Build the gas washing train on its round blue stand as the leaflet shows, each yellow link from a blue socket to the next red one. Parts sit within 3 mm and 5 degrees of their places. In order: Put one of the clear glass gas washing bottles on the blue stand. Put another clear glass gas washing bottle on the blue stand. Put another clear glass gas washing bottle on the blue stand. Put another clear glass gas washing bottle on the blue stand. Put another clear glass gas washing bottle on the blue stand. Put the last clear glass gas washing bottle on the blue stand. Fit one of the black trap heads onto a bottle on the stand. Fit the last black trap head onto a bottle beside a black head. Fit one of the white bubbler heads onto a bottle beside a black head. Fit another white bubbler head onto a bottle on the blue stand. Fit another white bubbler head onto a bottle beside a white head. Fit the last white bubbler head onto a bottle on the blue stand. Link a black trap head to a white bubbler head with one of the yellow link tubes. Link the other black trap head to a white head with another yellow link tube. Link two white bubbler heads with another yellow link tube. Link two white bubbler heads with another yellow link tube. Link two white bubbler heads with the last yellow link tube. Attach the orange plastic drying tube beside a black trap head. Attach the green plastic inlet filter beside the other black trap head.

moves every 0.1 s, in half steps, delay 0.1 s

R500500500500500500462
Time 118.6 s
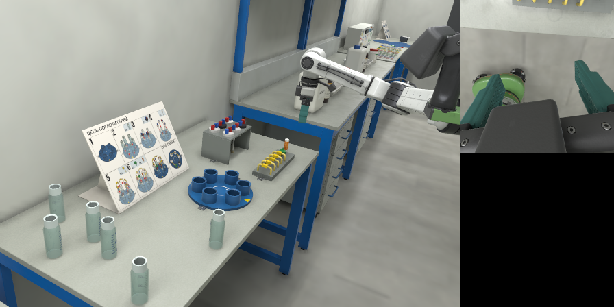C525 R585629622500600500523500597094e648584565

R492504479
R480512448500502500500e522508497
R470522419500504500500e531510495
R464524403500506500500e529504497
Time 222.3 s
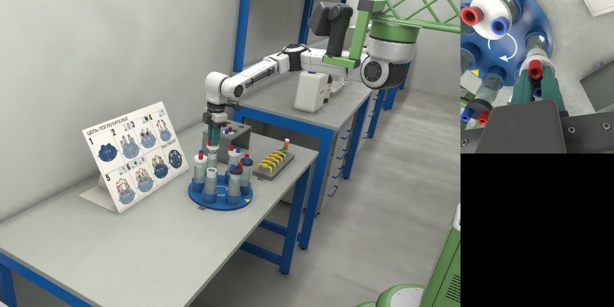C525 R499655600500600500447500585015e571575642

R500522500
R502516499
R500508500
hold
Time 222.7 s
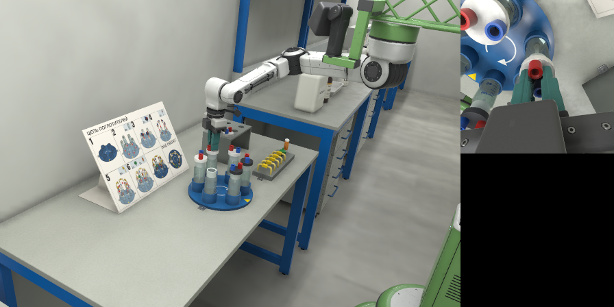C525 R499661600500600500447500585015e571578641

hold
R500502500500502500517
hold
R501502502500500500500
R501500502
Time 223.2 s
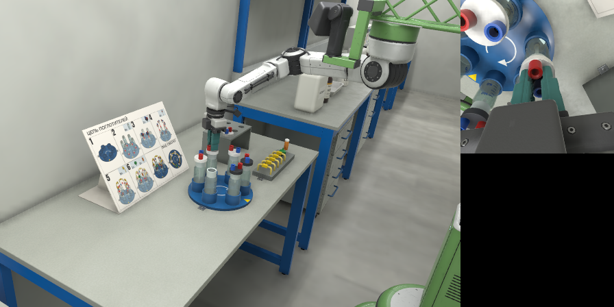C525 R499661600500600500448500585015e571579641

R500494500
R502486499500500500505
R502468499e501474504
R502450506500498500500
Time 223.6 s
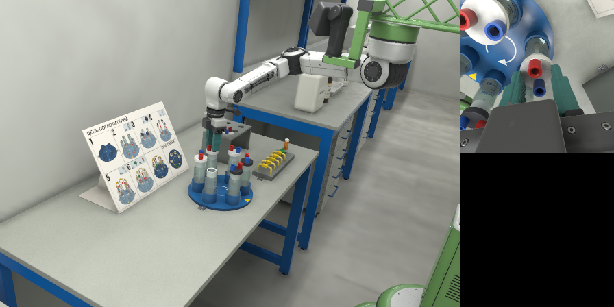C525 R499660600500600500447500585036e571578641

R509444533500490500500
R516456562500482500500
R524474586500478500500e548478537
R528490595500474500500e552482536
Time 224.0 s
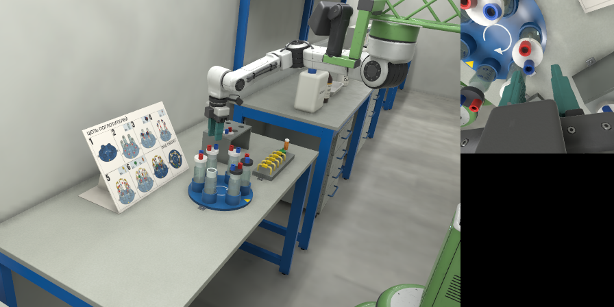C525 R500650606500600500442500581036e575571645

R530500601500472500500e553492534
R530506601500472500500e547496528
R529510600500474500500
R529508600500474500500
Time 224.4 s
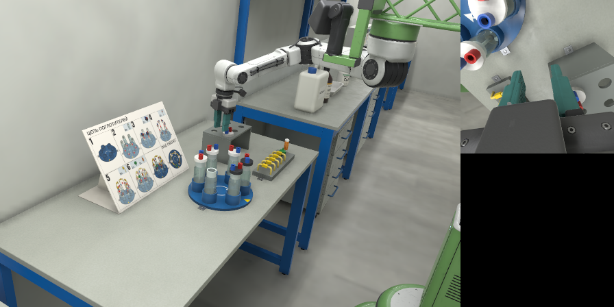C525 R505649624500600500429500570036e585569652

R530512601500472500500
R529516597502472499500e538504515
R522526577502478499500e523508508
R515530556500486500500e515512504
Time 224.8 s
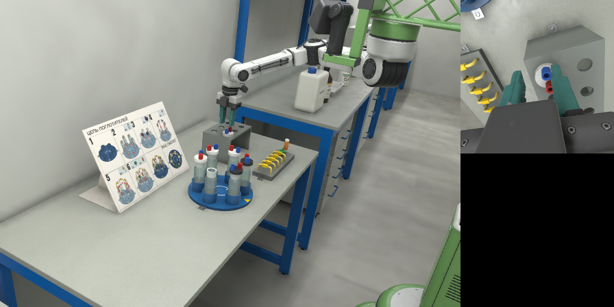C525 R511652645500600499417500555036e594570656

R508524529500492500500
hold
hold
hold
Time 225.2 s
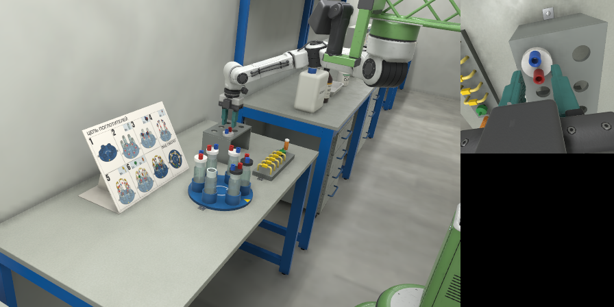C525 R514657655500600500412500547036e596572657

hold
R500520500
R500538500500500500474
R502538499
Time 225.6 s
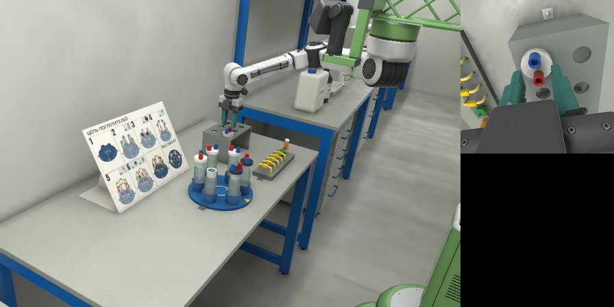C525 R514659655500600500412500547036e596573657

R502522499
R502510499
hold
hold
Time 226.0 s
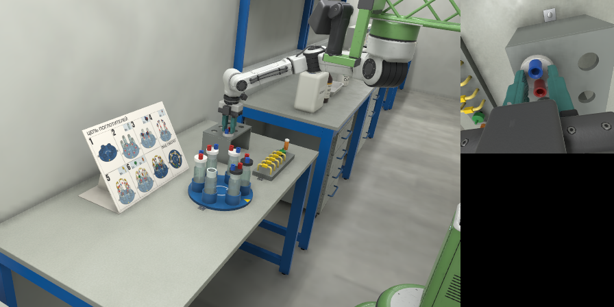C525 R514664655500600500412500547024e595577656

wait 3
R500500500500500500494
hold
hold
R500470500
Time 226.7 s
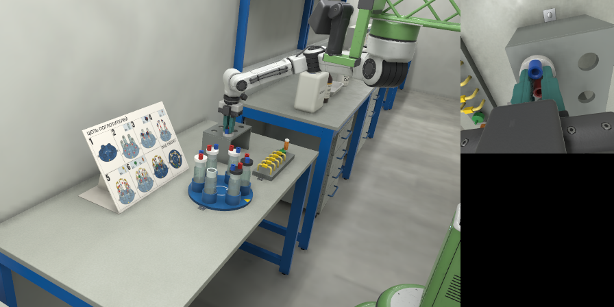C525 R514664655500600500412500547015e595577656

R500440500e506460508
R500408500e507440510
R500392500500500500500e511434509
R500380500e513430505
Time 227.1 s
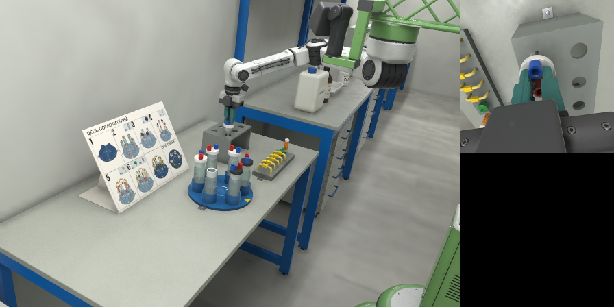C525 R514653655500600500412500547015e596570657

R500382497500502500500e511432502
R497388482500510500500e506434498
R495396465500522500500
R489424432499536498500
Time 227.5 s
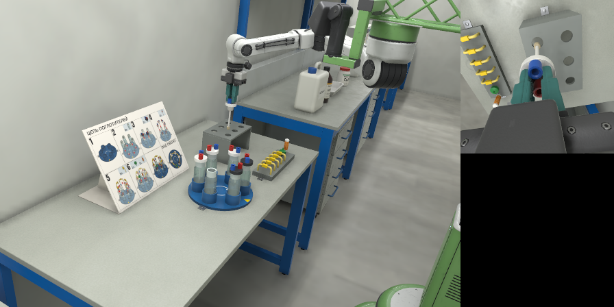C525 R513626653499600500414499551015e599556658

R485450405499548498500e474462484
R482472388500554500500e463466479
R483482385500556500500e459474477
R482492383498556501500e453484475
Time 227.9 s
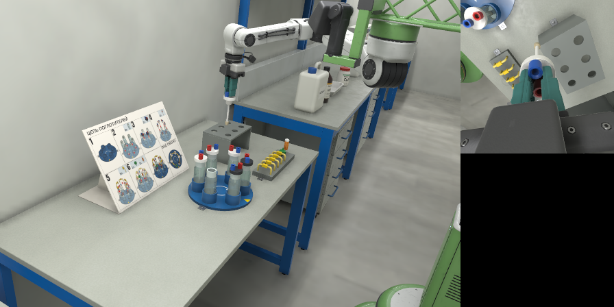C525 R510617633500600501436499577015e594547655

R480496385498556501500e450484471
R482500383500556500500e444486466
R482502383500556500500e441488461
R482504383498556501500e437490456
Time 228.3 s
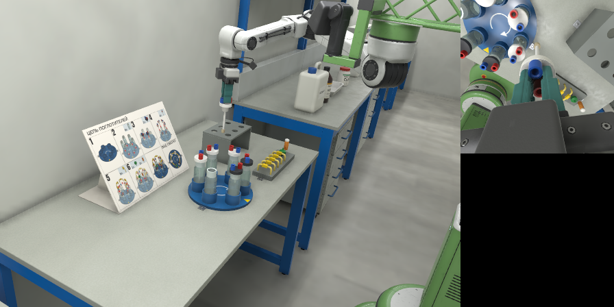C525 R507616612500600501467500594015e584544649

R483508385498556501500e438494453
R483512385500556500500e436496447
R480516385500556500500e435502443
R481524386498556501500e436508440
